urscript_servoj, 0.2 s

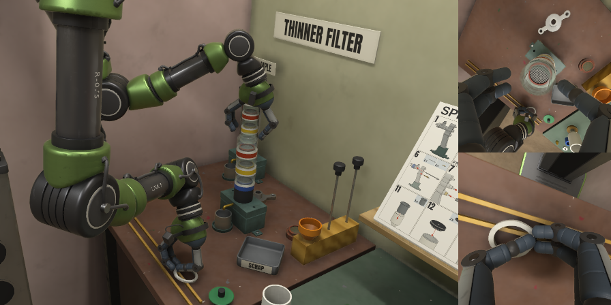R joints -33 -18 95 -28 -94 -83, 253 -136 10, -27 6 -96, -39 91 17, 0, tips 0 -8 129, 12 6 130, -12 6 130. L joints -31 18 102 6 -91 155, 526 -26 283, 1 22 -98, 58 -80 -18, 62, tips 0 40 139, 12 -39 140, -12 -39 140. Torso joints 774. Base. Camera -112 -847 695, 52 74 -42, 83 -56 5
servoj([-0.5829, -0.3137, 1.6666, -0.4902, -1.6418, -1.4564]) # right
rq_move(255) # right
set_thumb([0.000, -0.008, 0.129]) # right
set_index([0.012, 0.006, 0.130]) # right
set_middle([-0.012, 0.006, 0.130]) # right
servoj([-0.5365, 0.3189, 1.7883, 0.1028, -1.5802, 2.7052]) # left
rq_move(130) # left
set_thumb([0.000, 0.040, 0.139]) # left
set_index([0.012, -0.039, 0.140]) # left
set_middle([-0.012, -0.039, 0.140]) # left
set_torso([0.774])
set_base([0.000, 0.000, 0.0000])

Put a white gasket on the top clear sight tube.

servoj([-0.5851, -0.3160, 1.6790, -0.4898, -1.6520, -1.4594]) # right
set_thumb([0.000, -0.005, 0.127]) # right
set_index([0.012, 0.004, 0.130]) # right
set_middle([-0.012, 0.004, 0.129]) # right
servoj([-0.5367, 0.3191, 1.7875, 0.1025, -1.5804, 2.7051]) # left
rq_move(131) # left
set_middle([-0.012, -0.038, 0.139]) # left
